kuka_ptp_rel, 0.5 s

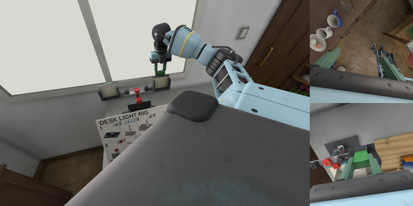R joints 96 70 -72 79 -95 104 42, 455 -540 1120, 1 -2 -100, -55 -83 1, 37. L joints 7 116 12 105 117 -91 18, 347 479 1215, 0 0 -100, 0 -100 0, 110. Torso joints 510. Base. Head -49 43. Camera 77 -62 1441, 48 -55 -68, -75 -66 0

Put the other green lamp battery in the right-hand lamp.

R: PTP_REL {A1 -3.28, A2 0.76, A3 -0.66, A4 1.02, A5 -0.12, A6 -3.82, A7 0.30}
R: GRIP(0.7)
